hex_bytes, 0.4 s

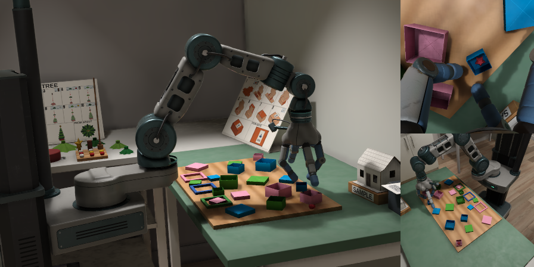R 268 469 1530, 0 100 -1, 100 0 9, 24, tips 0 -22 157, 124 0 138, 0 22 157, -124 0 138. Base. Camera 535, -1 21 98, 100 6 0

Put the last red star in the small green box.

3A07A47E57FA80492CD97800800800800800800800800800800800800800800800
